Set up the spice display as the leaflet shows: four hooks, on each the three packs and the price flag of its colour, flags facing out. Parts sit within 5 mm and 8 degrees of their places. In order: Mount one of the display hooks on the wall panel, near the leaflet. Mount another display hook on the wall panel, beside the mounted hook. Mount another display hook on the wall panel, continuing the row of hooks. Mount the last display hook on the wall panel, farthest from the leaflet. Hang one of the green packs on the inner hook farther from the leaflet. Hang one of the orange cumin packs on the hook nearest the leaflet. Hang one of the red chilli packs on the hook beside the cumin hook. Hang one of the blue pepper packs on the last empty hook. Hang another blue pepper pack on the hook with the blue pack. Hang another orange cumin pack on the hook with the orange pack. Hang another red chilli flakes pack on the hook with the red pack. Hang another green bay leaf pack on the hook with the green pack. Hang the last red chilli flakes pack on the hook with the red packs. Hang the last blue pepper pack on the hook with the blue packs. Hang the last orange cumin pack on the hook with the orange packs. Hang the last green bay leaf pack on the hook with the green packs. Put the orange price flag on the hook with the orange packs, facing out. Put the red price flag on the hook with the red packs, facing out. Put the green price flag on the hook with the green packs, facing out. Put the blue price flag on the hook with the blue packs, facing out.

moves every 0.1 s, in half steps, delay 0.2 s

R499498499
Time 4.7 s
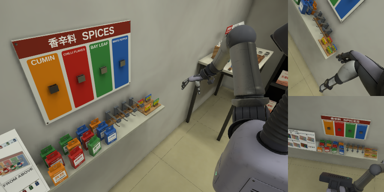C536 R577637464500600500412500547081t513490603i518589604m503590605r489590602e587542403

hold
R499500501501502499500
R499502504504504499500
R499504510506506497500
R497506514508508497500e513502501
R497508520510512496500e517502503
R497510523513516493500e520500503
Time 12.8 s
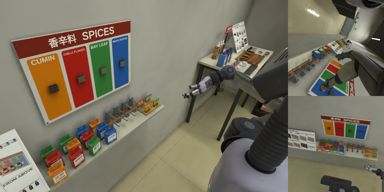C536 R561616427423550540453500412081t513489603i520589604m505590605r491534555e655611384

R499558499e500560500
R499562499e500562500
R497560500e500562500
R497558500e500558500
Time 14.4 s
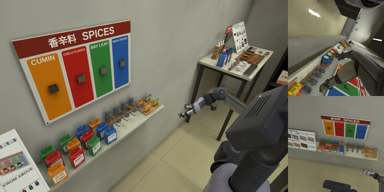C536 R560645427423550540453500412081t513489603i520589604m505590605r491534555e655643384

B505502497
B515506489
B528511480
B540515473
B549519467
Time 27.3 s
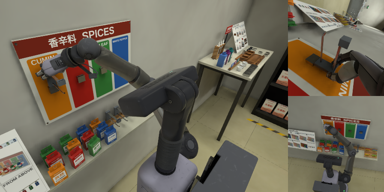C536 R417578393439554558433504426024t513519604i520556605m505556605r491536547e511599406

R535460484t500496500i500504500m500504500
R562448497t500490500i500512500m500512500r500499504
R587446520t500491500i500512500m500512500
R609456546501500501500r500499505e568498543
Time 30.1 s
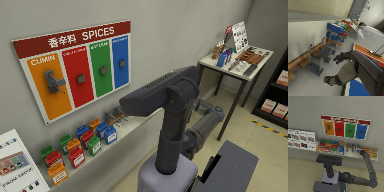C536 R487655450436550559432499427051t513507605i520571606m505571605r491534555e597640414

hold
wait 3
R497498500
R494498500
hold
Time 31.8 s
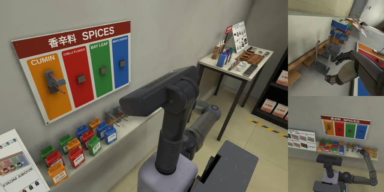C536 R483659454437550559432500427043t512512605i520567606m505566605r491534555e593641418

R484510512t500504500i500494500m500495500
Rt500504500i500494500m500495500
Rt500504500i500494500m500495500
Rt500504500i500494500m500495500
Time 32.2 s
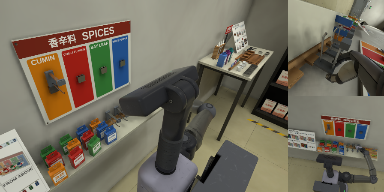C536 R479662458437550559432500427032t513516605i520560606m505560605r491534555e589642421

R499500499t500500499i500499500m500495500
Rt500505499i499497499m500498499
Rt501514497i499493498m500496498r500500498
Rt502521495i499490497m500493497
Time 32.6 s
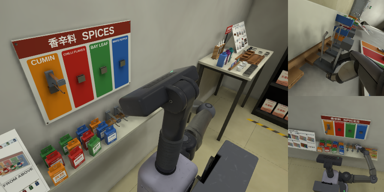C536 R478662459437550559432500427026t513518605i520556606m505556606r491534555e588642421

Rt502521494i499490497m500492496r500500497
Rt502521494i498488496m500490496
R499486499r500500498
R500462497r500500498
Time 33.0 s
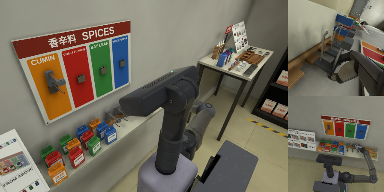C536 R478663459437550559432500427023t513520604i520555606m505555605r491534552e588642421

R506430497i499489497r500500498
R516400496
R527378497r500501498
R541364497
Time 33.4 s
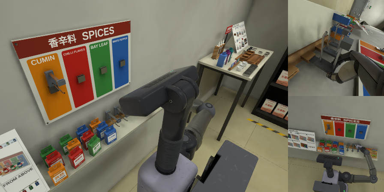C536 R479656459437550559432500427023t513520604i520555605m506555605r491534550e588642421

R546356493
R544352483r500501498
R529352467499500499500
R510354449e459476527
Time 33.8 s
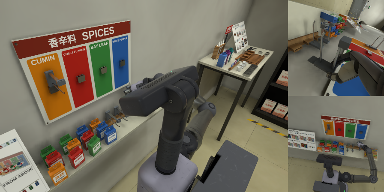C536 R485636458437550559432500427023t513520604i520555606m506555605r491535548e589640421

R487364430e444474533
R466376414
R448388403
R436394399
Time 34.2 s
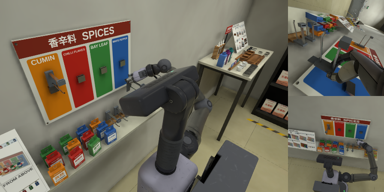C536 R486614451437551559432500427023t513520604i520555606m506555605r491536547e583636424

R424400398
R416404401
R407406406499500499500e382422506
R401408412
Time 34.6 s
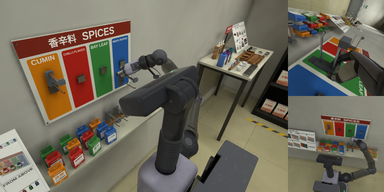C536 R476597436437551559432500427023t513520604i520555606m506555605r491536547e570628430

R394410416
R388414421
R388418427e383420453
R389422434
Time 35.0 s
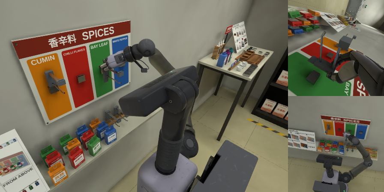C536 R461583422438552558432500427023t513520604i520555606m506555605r491536547e551615429

R398436453
R413454480
R438472501
R463484507
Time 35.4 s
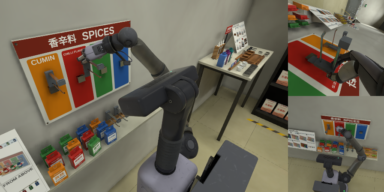C536 R444571413438552558432500427023t513520604i520555606m506555605r491536547e533603421

hold
hold
hold
hold
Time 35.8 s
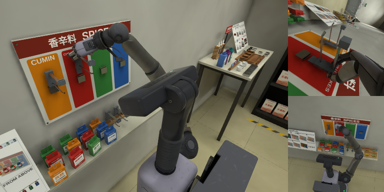C536 R438569414438552558432500427023t513520604i520555606m506555605r491536547e527599417

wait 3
R502500496
hold
hold
R500498497
hold
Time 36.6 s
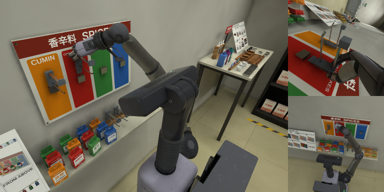C536 R438569414437552559432500427023t513520604i520555606m506555605r491536547e527600417

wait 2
R496502498499500496500
R494508500499500493500
R494516500497500491500
R494520500499500493500
R497526500
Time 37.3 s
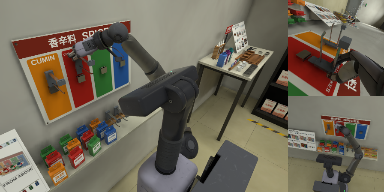C536 R438570414439553558432501427023t513520604i520555606m506555605r491536547e526599417

R499530499
R500534497e508524520
R500534497
R500526497t503521494m499491497r500501500
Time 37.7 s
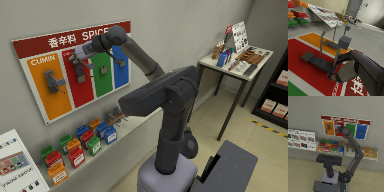C536 R437574415440555558432502427023t513520604i520555606m506555605r491536547e527601418

hold
hold
hold
hold
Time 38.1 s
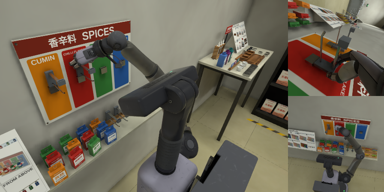C536 R437578415440555558432502427023t513520605i520555606m505555605r491536547e528604420

Rt502516496i499492498m499494498
R499498496t501506499i500497499m500498499
Rt500499500i500501500m500501500
R503492494t500498500i500502500m500502500
R516478488t500497500i500503500m500503500
R533460483t500496500i500504500m500504500
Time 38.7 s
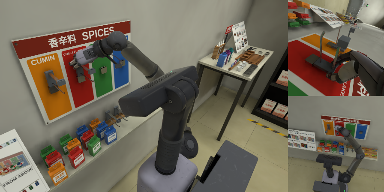C536 R437578414440555558432502427026t513518605i521557606m505556605r491536547e528604420

R564448492501500501500t500490500i500512500m500512500r500499504
R589448507i499512500m500512500r500497505
R598474523501500504500r500498506e561510522
R594510533r500499504e568534538
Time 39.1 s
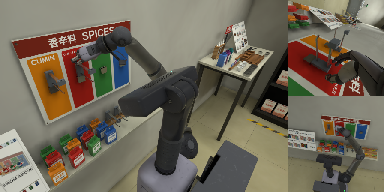C536 R443572413440555558432502427041t513511605i521565606m505565606r491536549e530601419

R575558537r500500503e576562549
R558600536501500501500r500500502e583582554
R547628536e590594550
R543640534r500500501e596598539
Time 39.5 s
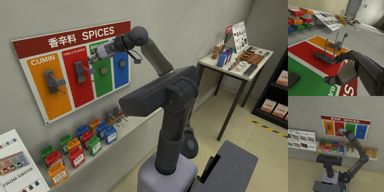C536 R457575418439553558432501427051t513507605i520571606m505571605r491534554e540605424

R541644533500500500500e600594525
R541646533e604594512
R541646533500500500500
R541648533
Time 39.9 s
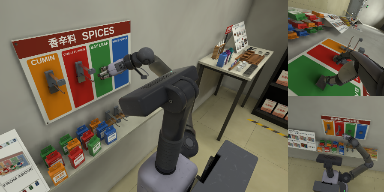C536 R464596424438552559432501427051t513507605i520571606m505571605r491534555e555620431

R540646531501498501500
R540646531
R540648531
R537648531500500503500
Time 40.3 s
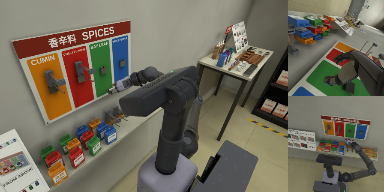C536 R470619430438551559432501427051t513507605i520571606m505571605r491534555e572633430

R531646531
R523640533500500503500
R506616533
R493590531
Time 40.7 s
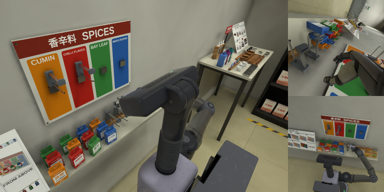C536 R476642435437550559432500427051t513507605i520571606m505571605r491534555e587639422

R488554522
R490528512
hold
hold
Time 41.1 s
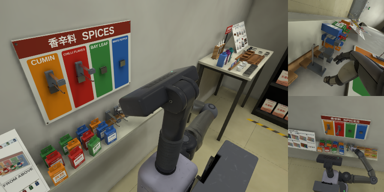C536 R476656440436550558432499426051t513507605i520571606m505571605r491534555e590641420

R499500499
hold
R497500500t500504500i500497500m500496500
R487506509501500499500t500505500m500495500
R474516522i500497500m500495500
R465524530t499504500i500495500m500495500
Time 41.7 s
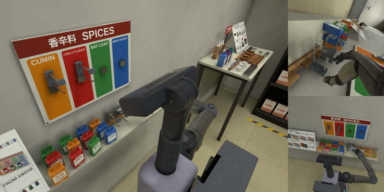C536 R475657440436550559432499427050t513508605i520570606m505570605r491534555e590641420

R462528533t499504500m500495500
R468524527t500504500i500495500m500495500
R475518520t500504500i500494500m500495500
R484510512t500504500i500494500m500495500
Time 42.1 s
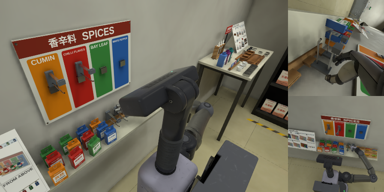C536 R471660444436550559432500426039t512513605i520565606m505563605r491534555e586642423

Rt500504500i500493500m500495500
Rt500505500i500493500m500495500
Rt500505500i500493500m500495500
Rt500504499i500497499m500498499
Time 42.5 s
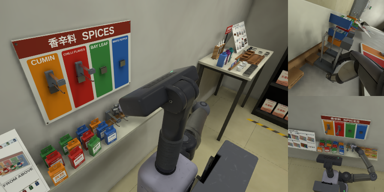C536 R468663447436550559432500426028t513518605i520558606m505557605r491534555e583643425

Rt501512497i499494498m500495498r500500498
Rt502520494i499491496m500492496
Rt502521494i499490496r500500497
Rt502521494i499488496m499490496
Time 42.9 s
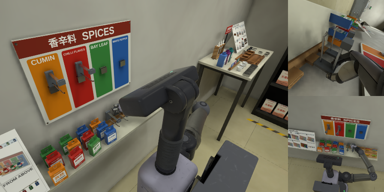C536 R468663447436550559432500427024t513519605i520555606m505555605r491534555e582643425

Rr500500498
R499486499i498488497r500500498
R500462497r500500498
R506432497
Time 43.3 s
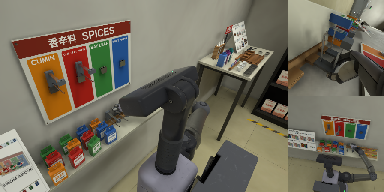C536 R468663447437550559432500427023t513520604i520555605m505555605r491534552e582643425

R518410499t501521494r500501498
R537390504
R558378509
R566368507r500501498
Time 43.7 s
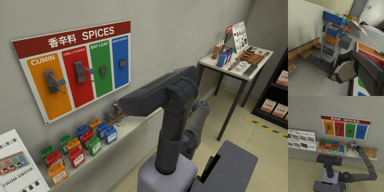C536 R469653448437550559432500427023t513519605i520555606m505555605r491535549e583641425

R564360501
R546354490
R524350475e461476523
R500350462499500499500
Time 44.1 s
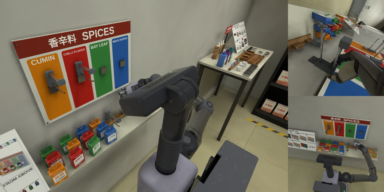C536 R479632449437550559432500427023t513519605i520555606m505555605r491536547e586639423

R482352454
R469352449
R459352448
R451354447e391418515
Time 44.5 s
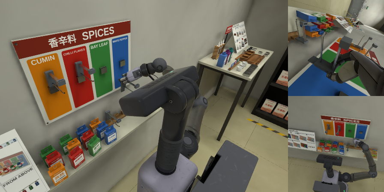C536 R479609444437551558432500426023t512519605i520555606m505555605r491536547e578634427

R442358453500500500500e382410503
R433364461e382406487
R428372469499500499500e386404472
R430394483e399416465
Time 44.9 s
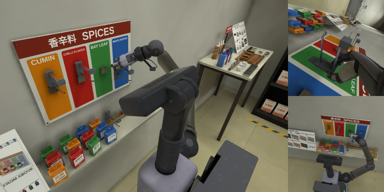C536 R472586437437551558432500426023t512519605i520555606m505555605r491536547e561622430

R435424501
R449456512
R468478513
R484490507
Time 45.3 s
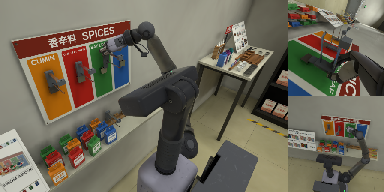C536 R461571435437552558432500426023t512519605i520555606m505555605r491536547e544608426

hold
hold
hold
hold
R496504498500502497500
